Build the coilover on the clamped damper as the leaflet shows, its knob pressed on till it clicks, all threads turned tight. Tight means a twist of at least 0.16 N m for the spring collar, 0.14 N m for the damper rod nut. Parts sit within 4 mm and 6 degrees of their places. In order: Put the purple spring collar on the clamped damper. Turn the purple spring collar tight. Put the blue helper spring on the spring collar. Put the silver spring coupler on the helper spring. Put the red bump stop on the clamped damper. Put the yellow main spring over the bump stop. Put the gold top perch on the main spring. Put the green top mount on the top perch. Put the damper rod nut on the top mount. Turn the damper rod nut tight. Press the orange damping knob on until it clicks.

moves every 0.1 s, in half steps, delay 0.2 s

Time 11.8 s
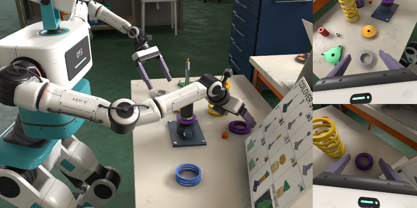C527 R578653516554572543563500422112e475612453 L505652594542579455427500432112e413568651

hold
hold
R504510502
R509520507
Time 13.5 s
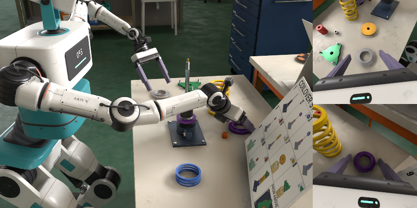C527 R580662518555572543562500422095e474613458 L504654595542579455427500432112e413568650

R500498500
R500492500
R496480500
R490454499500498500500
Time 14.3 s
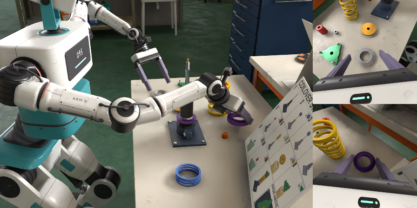C527 R577650518554572544564500423085e475611453 L504654595542579455427500432112e413568650

R464384500500482500500
R460386499500482500500
R456386499500482500500e505456489
R452388500502480500500
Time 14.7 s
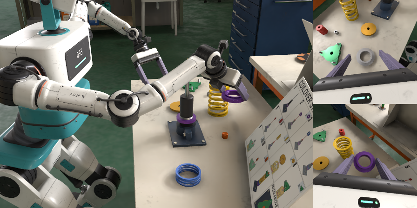C527 R569625517548572550572500431085e476602446 L504654595542579455427500432112e413568650

R448390500502480500500
R440396497500480500500
R430402496500482500500
R418420493502484500500
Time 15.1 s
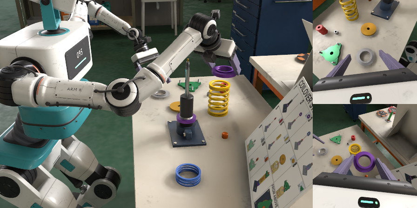C527 R558600517540572557582500442085e477592443 L504654595542579455427500432112e413568650

R409438487500486500500
R407464485500488502500
R413484484502490502500
R435498486
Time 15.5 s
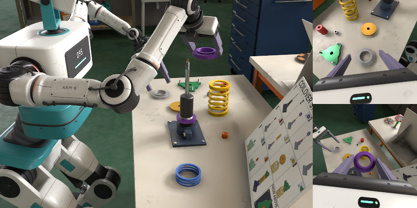C527 R540584515535572561587499451085e476586436 L504654595542579455427500432112e413568650

R459504491
R480504498500498502500e498508496
R494502499e502506504
hold
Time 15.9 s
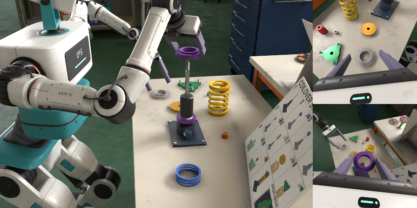C527 R527584512532571562589500454085e473589429 L504654595542579455427500432112e413568650

hold
R500510500
R500524500
R502550500
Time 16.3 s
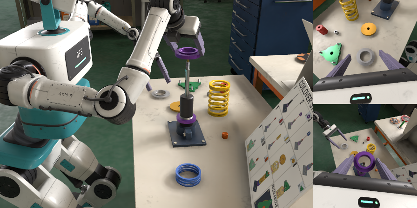C527 R527584512532572562589500455085e473590429 L504654595542579455427500432112e413568650

R500576500
R500596500
R500604500
R500598500
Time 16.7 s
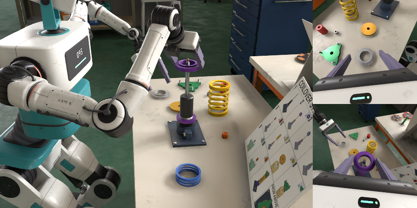C527 R527598512532572562589500454085e471598426 L504654595542579455427500432112e413568650

R500586500
R500568498
R498556500
R498558500e482538498
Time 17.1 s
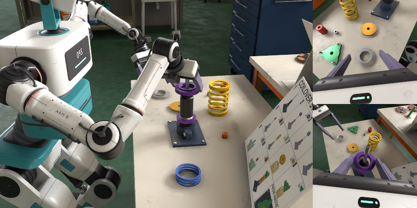C527 R527619512532572562589500454085e466611422 L504654595542579455427500432112e413568650

R500566500
R500564498
R500556498
R500540500
